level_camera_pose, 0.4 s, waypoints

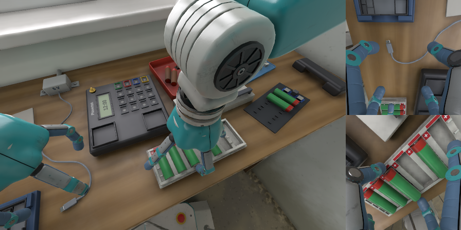R 33 282 126, -1 100 0, 42 1 -91, 69, tips 0 -41 123, 79 0 121, 0 41 123, -86 0 117. L -182 237 62, -1 100 0, -94 -1 35, 91, tips 0 52 123, 52 0 123, 0 -52 123, -52 0 123. Base. Head -7 53. Camera 311, 0 80 60, 100 0 0
R508571282499600500542501409069t500500500i500500500m500500500r500500500 L455559266499600500406499535091t500500500i500500500m500500500r500500500 B500500500 E500500

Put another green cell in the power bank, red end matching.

R508569281499600500542501409070i514500491r491500492 Lt500501500
